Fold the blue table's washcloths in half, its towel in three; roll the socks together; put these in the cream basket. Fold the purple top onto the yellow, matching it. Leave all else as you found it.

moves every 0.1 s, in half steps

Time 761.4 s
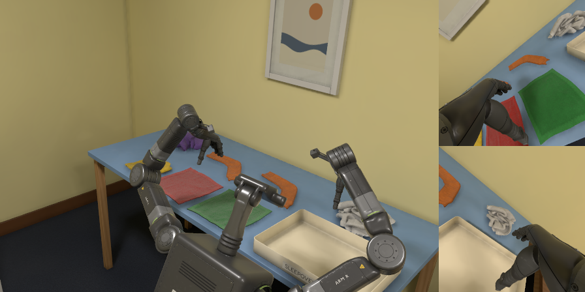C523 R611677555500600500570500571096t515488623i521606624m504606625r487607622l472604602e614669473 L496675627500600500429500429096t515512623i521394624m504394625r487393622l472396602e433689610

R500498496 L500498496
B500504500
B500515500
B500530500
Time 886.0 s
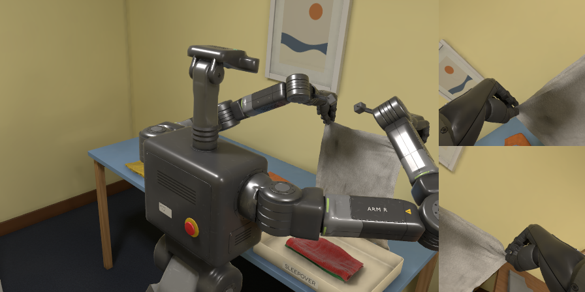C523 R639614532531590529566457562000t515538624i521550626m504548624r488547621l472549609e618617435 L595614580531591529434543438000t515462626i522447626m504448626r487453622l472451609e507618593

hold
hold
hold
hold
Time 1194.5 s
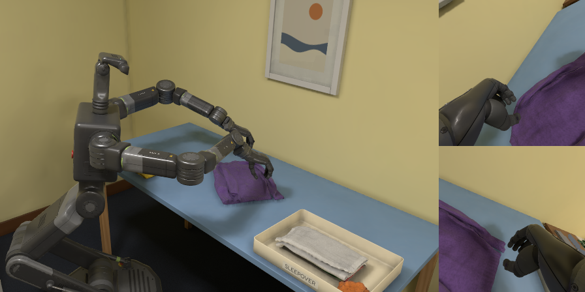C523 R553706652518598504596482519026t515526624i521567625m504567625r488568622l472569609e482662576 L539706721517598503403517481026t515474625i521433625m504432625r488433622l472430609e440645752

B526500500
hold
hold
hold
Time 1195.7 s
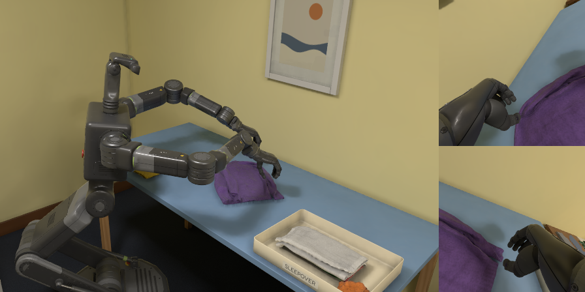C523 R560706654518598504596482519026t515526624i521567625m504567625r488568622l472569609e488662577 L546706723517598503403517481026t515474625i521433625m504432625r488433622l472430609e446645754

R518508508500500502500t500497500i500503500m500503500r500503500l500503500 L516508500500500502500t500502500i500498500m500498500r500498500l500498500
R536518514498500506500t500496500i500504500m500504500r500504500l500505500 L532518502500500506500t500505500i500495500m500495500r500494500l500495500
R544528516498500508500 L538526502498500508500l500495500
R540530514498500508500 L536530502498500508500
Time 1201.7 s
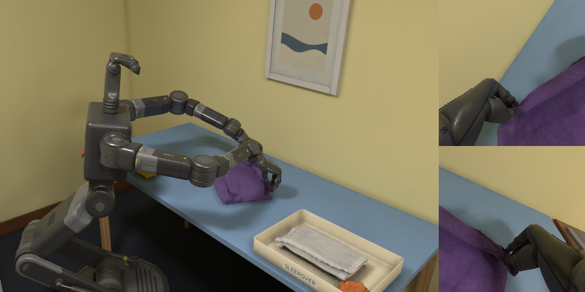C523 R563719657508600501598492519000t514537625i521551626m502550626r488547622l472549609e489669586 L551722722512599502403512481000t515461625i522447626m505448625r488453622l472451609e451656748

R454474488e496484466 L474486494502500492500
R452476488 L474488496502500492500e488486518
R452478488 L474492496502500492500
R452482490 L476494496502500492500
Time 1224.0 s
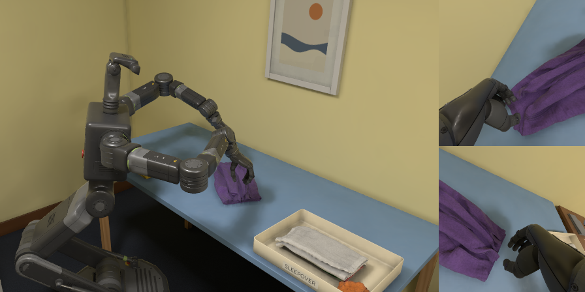C523 R527704640491600498598510519026t515526624i521568625m504567625r487568621l473570609e483661562 L512703719491600498402491481026t515474624i521433625m504432625r488432622l472430609e433639766

R490464486502500496500 L482472508500500498500
L492488504
hold
hold
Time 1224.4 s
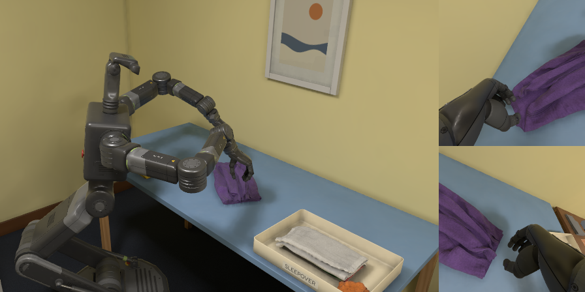C523 R527701639492600499598509519026t515526624i521568625m504567625r487568621l473570609e482659560 L510701720491600498402491481026t515474624i521433625m504432625r488432622l472430609e430638768

hold
R502496514500486498500t500493500i500506500m500507500r500507500l500507500 L502498496500502498500t500506500i500494500m500494500r500494500l500494500
R510496530502474496500i500507500m500508500r500508500l500508500 L508496492500506494500t500508500i500492500m500492500r500492500l500492500
R516498538504466494500 L512498492502506494500
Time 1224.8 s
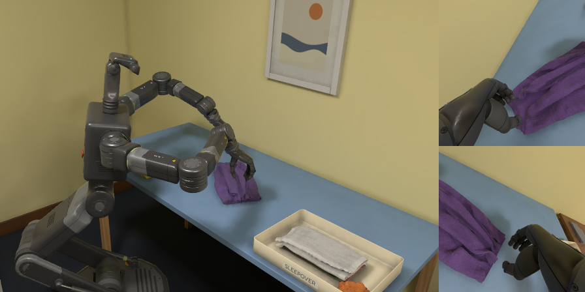C523 R528701643493600499595507530038t515520624i521573625m504574625r487574621l472576609e482660561 L511701719493600498402493483038t515480624i521427625m504426625r487426622l472424609e431638768

R516500538504466494500 L512498492502506494500t500503500
R514500538504466494500 L512498492500506494500e504498496
R514498538504466494500 L512496492500506492500
R516496538506468494500 L510496494502506492500
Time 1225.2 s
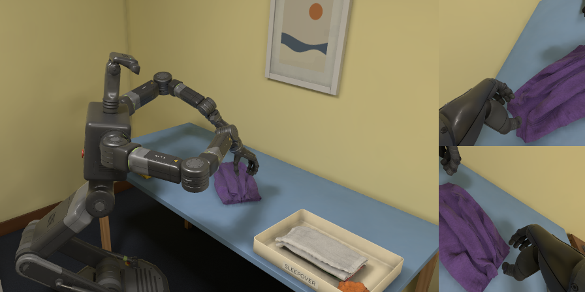C523 R532701651497600500585502552041t515519624i521575625m504575625r487576621l472577609e484661564 L515701718498600499401498487042t515481624i521425625m504424625r487424622l472422609e432638767

R514498538506468496500 L510498492502506494500
R514498538504466494500 L512498492500506494500
R516498538504466494500 L512498492500506494500
R516498538504466494500 L512498494500506492500
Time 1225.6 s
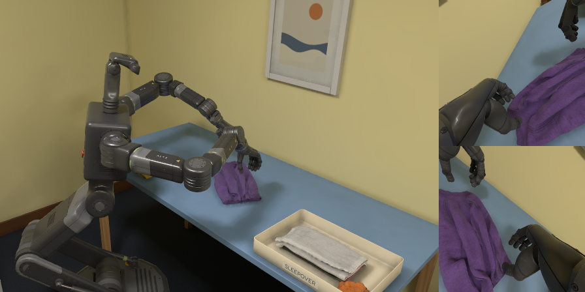C523 R535701659500600503571498571041t515519624i521575625m504575625r487576621l472577609e485663568 L517701717502600500400502491042t515481624i521425625m504424625r487424622l472422609e433639766

R514498538504466494500e510504528 L510498494500506492500
R514498538504466494500e510504530 L510498492500506494500
R514496536504468494500 L512498492502506494500
R516498536504468496500 L512498492502506494500
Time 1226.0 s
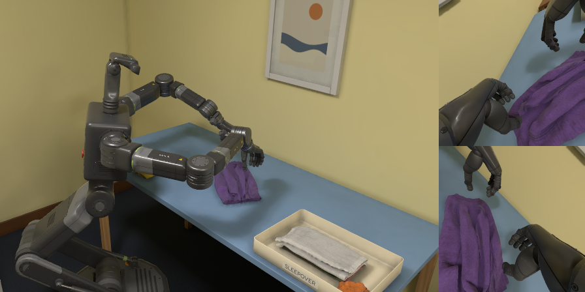C523 R539701666503600505553494585041t515519624i521575625m504575625r487576621l472577609e487664574 L520701715506600500400506495042t515481624i521425625m504424625r487424622l472422609e433640766

R514498536504468496500 L510498492500506494500
R508498524504478496500 L506496494500504496500
hold
hold
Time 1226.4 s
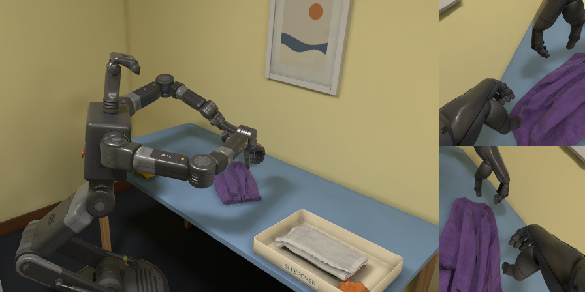C523 R540701671504600508541491591041t515519624i521575625m504575625r487576621l472577609e488666579 L522701714508600500400508498042t515481624i521425625m504424625r487424622l472422609e434640766

hold
L498498500
hold
hold
R500500498 L498500502
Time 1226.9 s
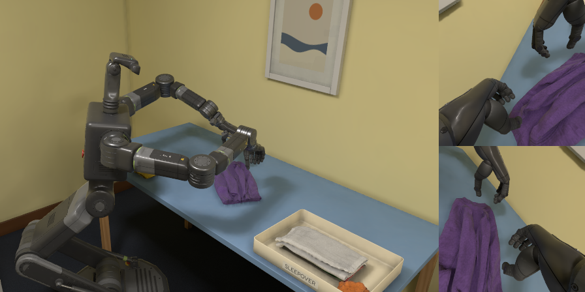C523 R540701671504600508542491591041t515519624i521575625m504575625r487576621l472577609e488666579 L522701715508600500400508498042t515481624i521425625m504424625r487424622l472422609e434640766

hold
R498498498
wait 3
B500498502
B500494508
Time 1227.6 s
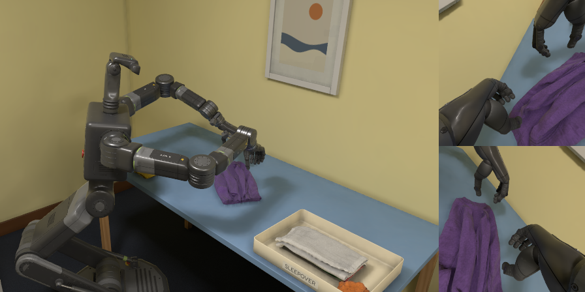C523 R540701671504600508541491591041t515519624i521575625m504575625r487576621l472577609e489666579 L522701715508600500400508498042t515481624i521425625m504424625r487424622l472422609e434640766

B500488516
B500480525
L500496494 B500473534
B500467542
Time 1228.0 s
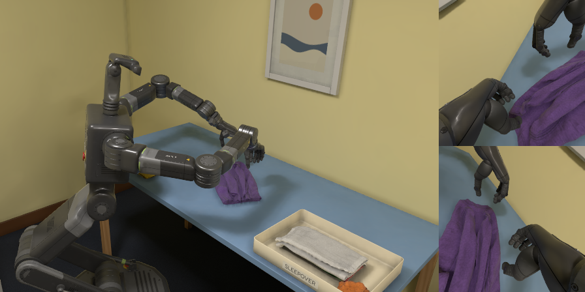C523 R540701674503600508535491593041t515519624i521575625m504575625r487576621l472577609e495666579 L518701717508600501401508490042t515481624i521425625m504424625r487424622l472422609e427640761

B500462549
B500457556
B501452562
B502448567
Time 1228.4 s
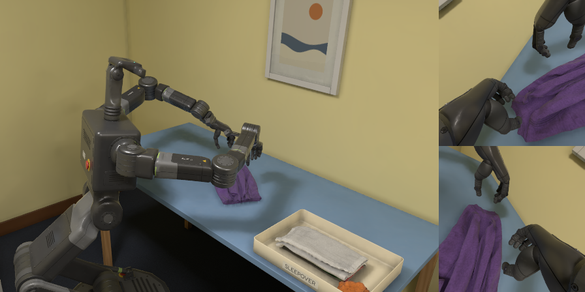C523 R539701682502600508519491598041t515519624i521575625m504575625r487576621l472577609e511666581 L510701721508600502404508474042t515481624i521425625m504424625r487424622l472422609e413640749

B502445571
B502442576
B502440579
B502437581
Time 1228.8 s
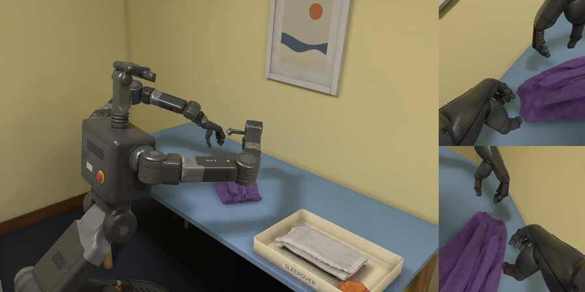C523 R536701692500600509496491600041t515519624i521575625m504575625r487576621l472577609e531666588 L499701724507600504412508453042t515481624i521425625m504424625r487424622l472422609e398640729

B503436582
B503437582
B503437582
B502439579
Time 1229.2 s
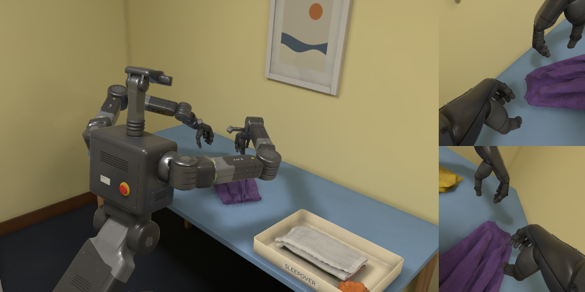C523 R530701702498600508472491595041t515519624i521575625m504575625r487576621l472577609e550666600 L486701723506600506427508433042t515481624i521425625m504424625r487424622l472422609e387641704

B502441577
B502445572
B502448567
B501452562
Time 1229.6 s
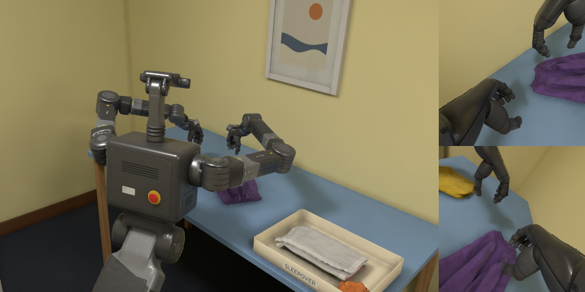C523 R522701710496600508451491587041t515519624i521575625m504575625r487576621l472577609e565666615 L475701721505600507443508418042t515481624i521425625m504424625r487424622l472422609e382640680

B500457556
B500462550
B500467542
B500473534
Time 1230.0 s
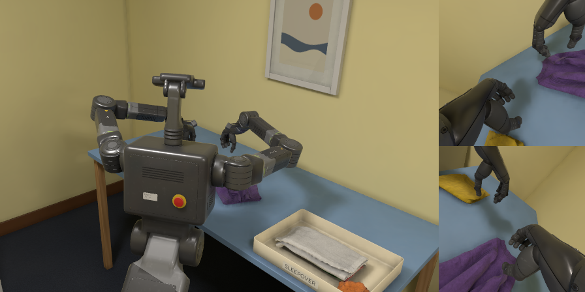C523 R516701714495600507438491578041t515519624i521575625m504575625r487576621l472577609e573666626 L467701717503600508457508410042t515481624i521425625m504424625r487424622l472422609e382640663

B500480526
B500487518
B500493509
hold
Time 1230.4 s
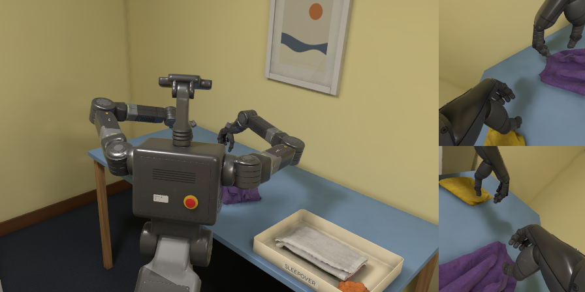C523 R513701716494600507434491574041t515519624i521575625m504575625r487576621l472577609e575666631 L465701716503600508462508408042t515481624i521425625m504424625r487424622l472422609e383640656

hold
hold
hold
hold
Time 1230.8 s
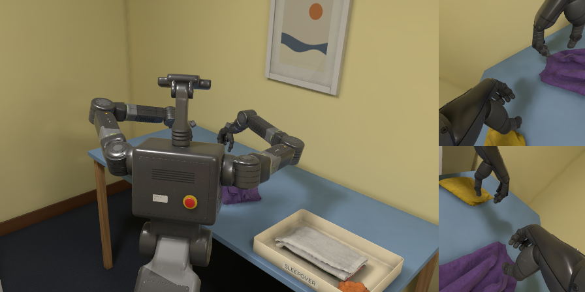C523 R513701715494600507434491574041t515519624i521575625m504575625r487576621l472577609e575666631 L465701716503600508462508408042t515481624i521425625m504424625r487424622l472422609e383640656

R500500498e496510502 L502500498e500514504
R500514498e490552506 L502514498e490574512
R498534500498500500500e484596512 L500536500498500500500e486638518
R500552500e482620514 L498552500e490672520
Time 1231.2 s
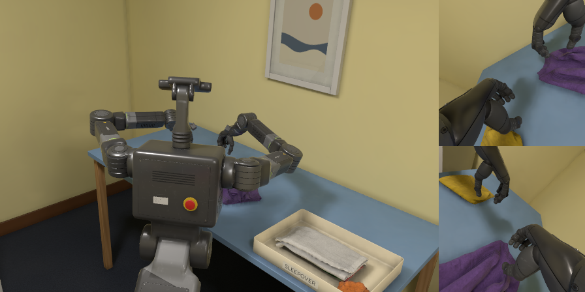C523 R513706715494600506434492575041t515519624i521575625m504575625r487576621l472577609e574675632 L465706716503600507462507408042t515481624i521425625m504424625r487424622l472422609e381654658

R500546500e482614516 L498546502e498666516
R500528498502500500500e484596514 L498528498502500500500e508648512
R500506494e482566512 L498506494e516616506
R500492494e484532506 L500494494502500500500e516568502
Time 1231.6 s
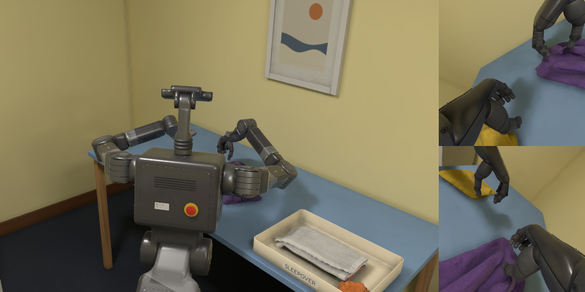C523 R513712716494600506434492575041t515519624i521575625m504575625r487576621l472577609e571695634 L465712716503600507462508408042t515481624i521425625m504424625r487424622l472422609e382683661

L500492496
hold
hold
hold
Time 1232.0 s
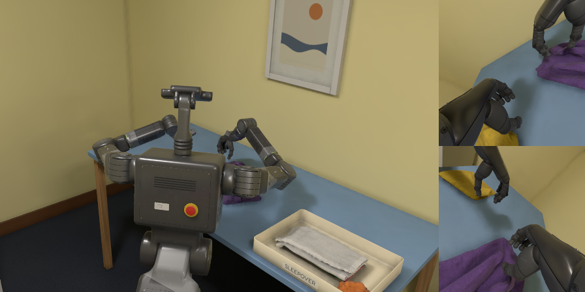C523 R513711715494600506434492575041t515519624i521575625m504575625r487576621l472577609e570696635 L465711716503600508462508408042t515481624i521425625m504424625r487424622l472422609e383686661

R516500524 L534500516
R530498548500500498500 L566498530498502500500
R538500562498500498500 L584500538498504502500
R538502558498500498500 L580502536498504502500
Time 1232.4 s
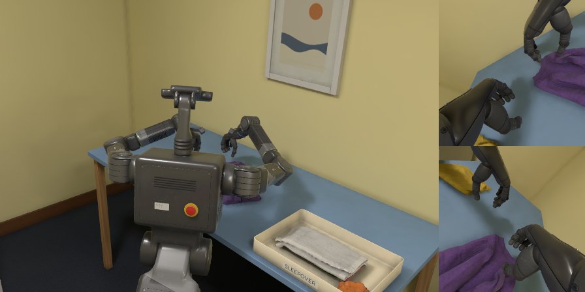C523 R519712725495600505434493575041t515519624i521575625m504575625r487576621l472577609e567693638 L477712722502600506460506408042t515481624i521425625m504424625r487424622l472422609e394686665

R534502552498500498500 L574502532498502502500
R530502546498500496500 L566504528498502500500
R526506542 L558504526498502500500
R524508538498500496500 L552508524498502500500
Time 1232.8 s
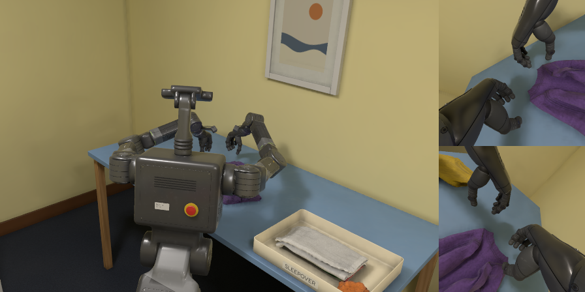C523 R525713734497600503433496575041t515519624i521575625m504575625r487576621l472577609e560687643 L490713728502600503459504409042t515481624i521425625m504424625r487424622l472422609e409684668

R520510532 L546510520498504502500
R516508528498500498500 L540512518
R514510524 L532512514498502500500
R510512518498500496500 L524512510498502500500
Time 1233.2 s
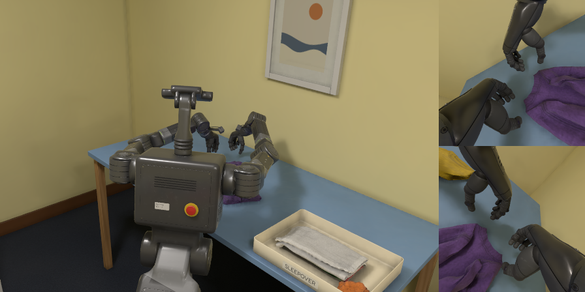C523 R528716740498600501433497575041t515519624i521575625m504575625r487576621l472577609e553681647 L498716732501600501457502410042t515481624i521425625m504424625r487424622l472422609e419684669

R508516510 L516514506498502500500
R504518504498500496500 L510518504498504502500
R502530500 L504530502
R498538498 L502538500e504514496
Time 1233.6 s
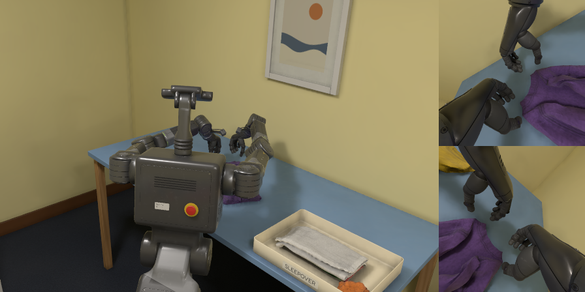C523 R529721742500600500433500574041t515519624i521575625m504575625r487576621l472577609e547678649 L500721733500600500455500411042t515481624i521425625m504424625r487424622l472422609e423685668

R498530496 L500530498
hold
hold
hold
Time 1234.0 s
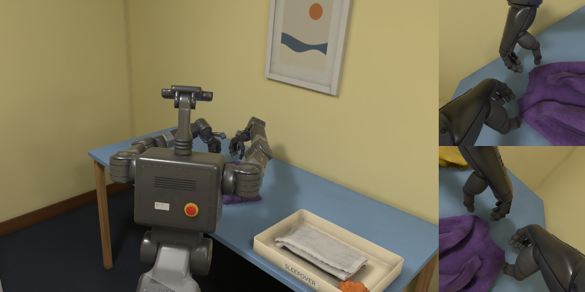C523 R529724742500600500433500574041t515519624i521575625m504575625r487576621l472577609e546679649 L500724733500600500455500411042t515481624i521425625m504424625r487424622l472422609e423686668

hold
hold
R498496492
hold
hold
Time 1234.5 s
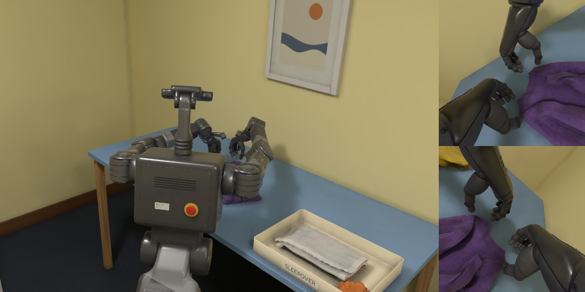C523 R529724742500600500433500575041t515519624i521575625m504575625r487576621l472577609e547680648 L500724733500600500455500411042t515481624i521425625m504424625r487424622l472422609e423686668

hold
hold
R496508490 L502506492
R496516484 L504516488
R498524480500502500500 L506522486
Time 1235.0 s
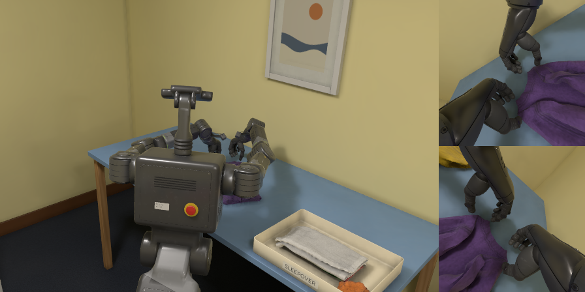C523 R529726741500600500433500574041t515519624i521575625m504575625r487576621l472577609e549683647 L500726732500600500455500411042t515481624i521425625m504424625r487424622l472422609e423687668

R498520482 L506520486500498498500
R496514486 L504514490
hold
hold
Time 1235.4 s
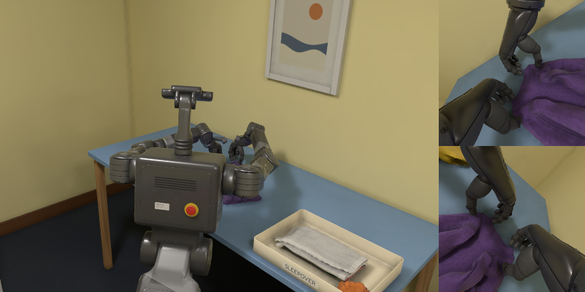C523 R528729738500600500434500575041t515519624i521575625m504575625r487576621l472577609e553688645 L501729731501600500456500410042t515481624i521425625m504424625r487424622l472422609e422689668

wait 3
R498496498
hold
hold
R500498498
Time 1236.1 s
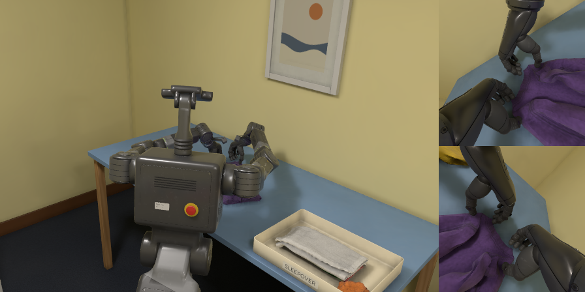C523 R528729739500600500434500575041t515519624i521575625m504575625r487576621l472577609e553688645 L501729731501600500456500410042t515481624i521425625m504424625r487424622l472422609e422689668

hold
hold
hold
R498500496 L500500496
R498502496 L500502496
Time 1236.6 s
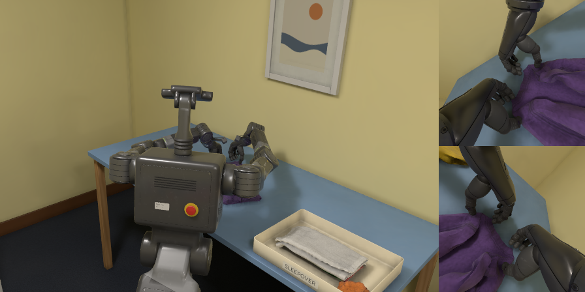C523 R528729739500600500434500575041t515519624i521575625m504575625r487576621l472577609e552688646 L501729730501600500456500410042t515481624i521425625m504424625r487424622l472422609e422689668

R498504496 L498504498
R500504498 L498504498
R500504498t500499501 L498504498
R498502496 L500504498
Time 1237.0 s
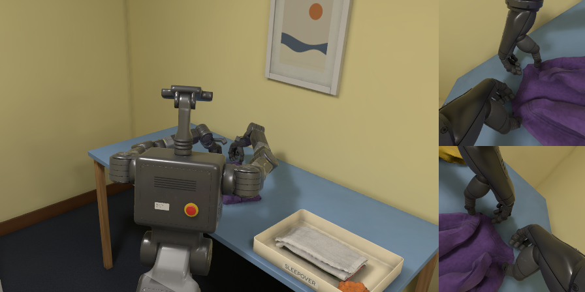C523 R528730739500600500434500575041t515519624i521575625m504575625r487576621l472577609e552688646 L501730730501600500456500410042t515481624i521425625m504424625r487424622l472422609e422690667

hold
R500504496
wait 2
Rt500505500i500496500m500495500r500495500l500496500 L498500498t500495500i500505500m500505500r500506500l500504500
L498502498
